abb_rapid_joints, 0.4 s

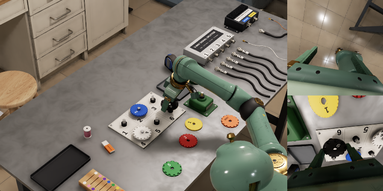R joints 100 61 -51 82 119 -126 -120, 647 -461 858, 26 -1 -97, 2 100 0, 69. L joints 88 82 -56 137 136 -122 96, 421 332 782, 0 0 -100, 0 -100 0, 110. Torso joints 87. Camera 58 810 2121, 36 -66 -66, -87 -50 2
T_ROB_R: MoveAbsJ [100.5,61.3,-51.1,82.1,119.1,-126.4,-119.6], vmax, fine, tool0;
T_ROB_R: g_MoveTo 68.7;
T_ROB_L: MoveAbsJ [88.2,82.1,-56.0,137.3,135.8,-121.6,96.2], vmax, fine, tool0;
T_ROB_L: g_MoveTo 110.0;
Set_torso [86.9];

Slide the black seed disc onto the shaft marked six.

T_ROB_R: MoveAbsJ [97.0,62.4,-46.7,79.7,122.3,-126.3,-138.8], vmax, fine, tool0;
T_ROB_R: g_MoveTo 58.6;
T_ROB_L: MoveAbsJ [88.2,82.0,-56.1,137.3,135.9,-121.7,96.4], vmax, fine, tool0;
